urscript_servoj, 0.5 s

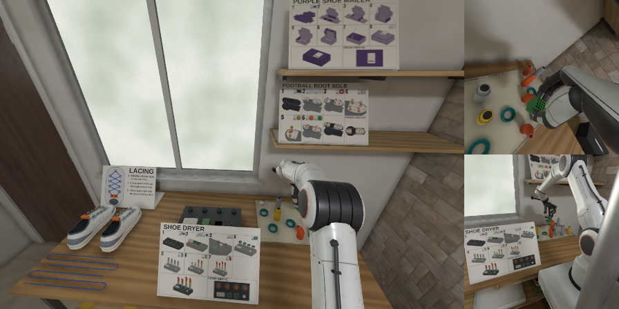R joints 3 38 79 -62 61 62, 760 -160 190, -7 -8 -99, 52 -85 3, 35, tips 22 38 176, 33 95 178, 9 95 178, -15 60 79, -31 59 72. Torso joints 538. Base. Camera 34 163 853, 88 7 -46, 8 -100 0
servoj([0.0590, 0.6616, 1.3864, -1.0750, 1.0655, 1.0872])
rq_move(189)
set_thumb([0.022, 0.038, 0.176])
set_index([0.033, 0.095, 0.178])
set_middle([0.009, 0.095, 0.178])
set_ring([-0.015, 0.060, 0.079])
set_little([-0.031, 0.059, 0.072])
set_torso([0.538])
set_base([0.000, 0.000, 0.0000])

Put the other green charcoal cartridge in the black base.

servoj([-0.1199, 0.5212, 1.6039, -1.0370, 0.8077, 1.1099])
rq_move(217)
set_thumb([0.023, 0.052, 0.173])
set_index([0.032, 0.087, 0.176])
set_middle([0.009, 0.088, 0.176])
set_ring([-0.015, 0.061, 0.079])
set_little([-0.030, 0.059, 0.072])
set_base([0.000, 0.000, 0.0002])
